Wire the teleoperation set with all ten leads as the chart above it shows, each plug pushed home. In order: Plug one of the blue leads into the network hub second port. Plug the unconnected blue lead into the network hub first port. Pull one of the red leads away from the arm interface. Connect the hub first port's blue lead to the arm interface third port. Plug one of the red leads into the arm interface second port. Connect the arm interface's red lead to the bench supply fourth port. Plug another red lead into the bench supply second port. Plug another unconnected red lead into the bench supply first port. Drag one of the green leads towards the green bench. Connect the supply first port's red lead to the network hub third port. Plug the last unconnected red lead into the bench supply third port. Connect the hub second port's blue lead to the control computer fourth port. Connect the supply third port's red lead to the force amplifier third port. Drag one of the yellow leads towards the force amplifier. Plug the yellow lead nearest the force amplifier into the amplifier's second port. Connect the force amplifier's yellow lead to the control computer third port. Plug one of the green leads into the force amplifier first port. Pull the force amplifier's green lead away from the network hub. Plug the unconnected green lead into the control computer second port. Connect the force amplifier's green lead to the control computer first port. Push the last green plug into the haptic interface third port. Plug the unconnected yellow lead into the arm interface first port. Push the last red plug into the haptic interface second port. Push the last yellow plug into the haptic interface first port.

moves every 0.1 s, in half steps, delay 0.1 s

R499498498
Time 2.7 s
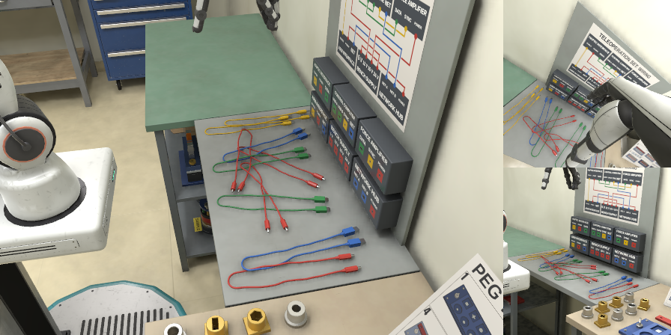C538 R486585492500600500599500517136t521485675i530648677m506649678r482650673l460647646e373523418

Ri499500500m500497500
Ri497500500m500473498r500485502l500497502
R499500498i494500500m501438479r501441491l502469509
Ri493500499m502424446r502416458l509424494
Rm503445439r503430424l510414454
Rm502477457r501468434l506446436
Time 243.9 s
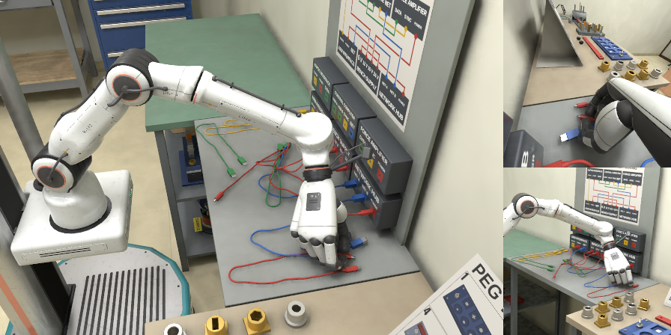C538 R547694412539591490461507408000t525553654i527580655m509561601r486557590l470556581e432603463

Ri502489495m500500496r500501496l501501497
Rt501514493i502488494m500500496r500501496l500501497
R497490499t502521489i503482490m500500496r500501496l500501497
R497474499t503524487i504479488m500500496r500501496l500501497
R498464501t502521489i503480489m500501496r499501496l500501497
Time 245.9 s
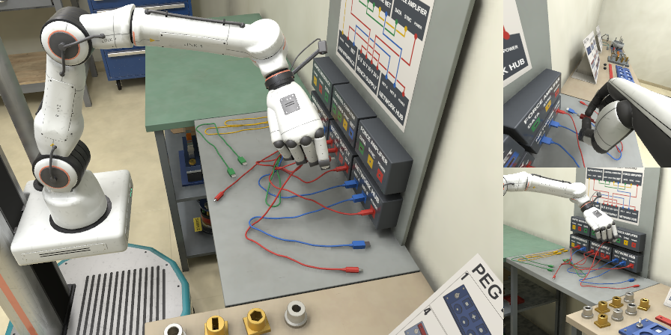C538 R535648447536593503510500400000t525554655i526579656m509564589r486561579l468560572e400583472

R482500599
R483500601500496500500
R487518591
R491542576503496501500
R499568548
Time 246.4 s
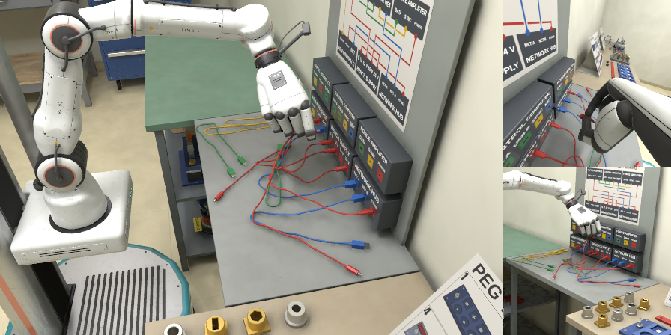C538 R530650474536593503513498401000t525554655i526579656m509564589r486561579l468560572e398582478

R507584521
R511594504
R513594501
R525576502
R541550504
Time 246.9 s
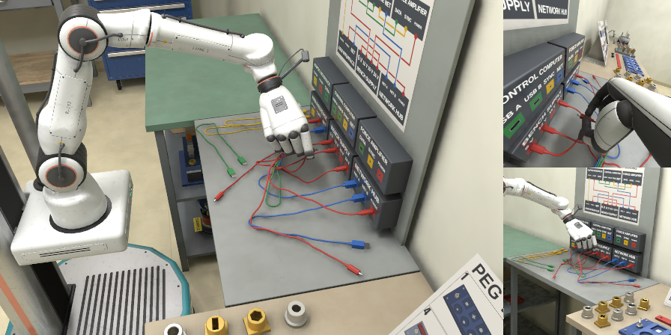C538 R532672481535593505514500401000t525554655i526579656m509564589r486561579l468560572e405585481

R535522505
R513508501
hold
Rt501521488i504480487l501500500
Rt500517491i503483490m500500498r499501498l501500499
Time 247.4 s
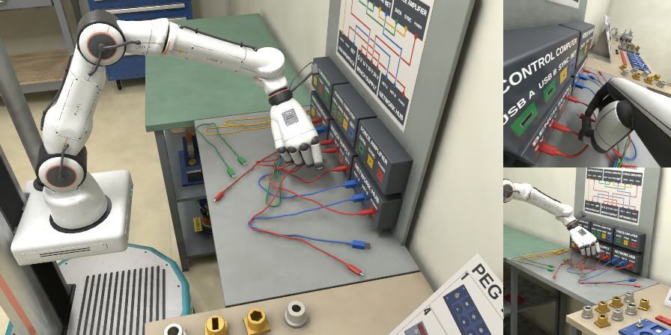C538 R538680482535593505514500401000t525554655i526579656m509564589r486561579l468560572e412589483

Rt499512493i502487493m500501497l500501498
Rt499510494i497490494m500500499l500500499
Rt503510494i493493496
Ri500490494m500499502r500500501l501499501
Rt505510495
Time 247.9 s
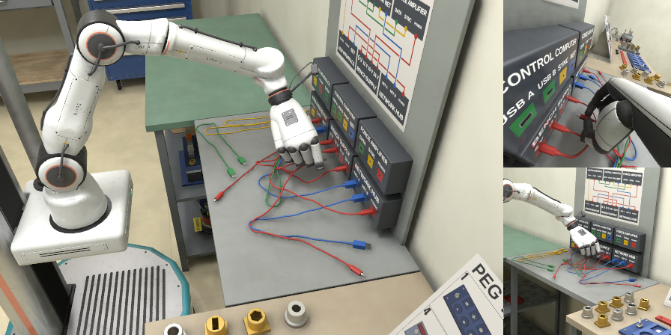C538 R538680482536593505514500401000t521554654i526579657m509565587r485562578l468560571e412589483

hold
hold
hold
hold
R515496500499496503500
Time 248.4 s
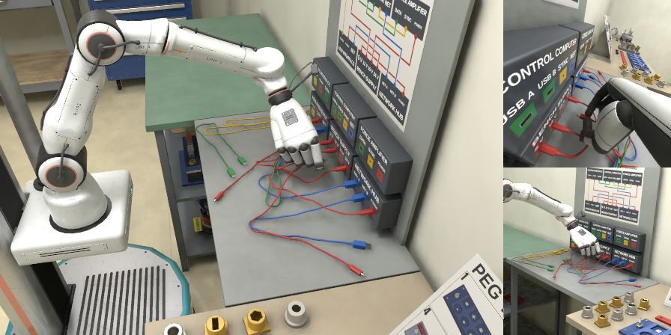C538 R538680482536593505514500401000t523554654i526579657m509564588r485561579l468560571e412589483

R532494504499490503500
R537496504
R530498504t503513494i502488493l501500501
R521498504t504515492i503485491
R512498502t503511495i502489494l501500500
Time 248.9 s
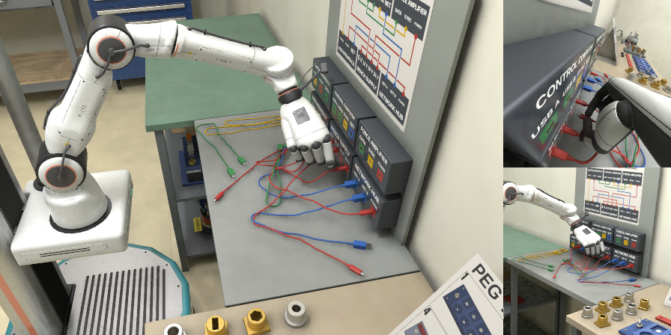C538 R545679483534594506519500402000t523554654i526579657m509564588r485561579l468560572e417592484

hold
hold
hold
R503498501
R507498501
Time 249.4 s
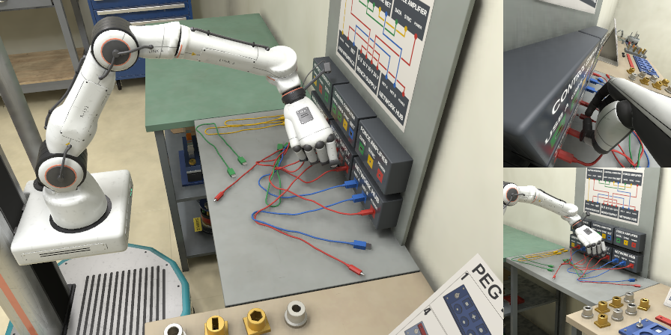C538 R547679484534594506519500402000t523554654i526579657m509564588r485561579l469560572e419593484

R509498501
R506498499
Rt504514494i503487493
R504498500t504516492i503485491
Rt505519490i504482489
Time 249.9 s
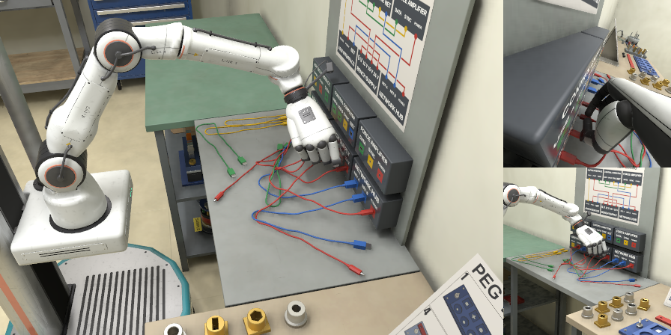C538 R549679484534594506518499402000t522554654i526579657m509564588r485561579l469560572e420594485

Rt505521489i504480488
Rt506524486i505477485
R503500501502502495500
R503502503502504490500
R508504503502504488500
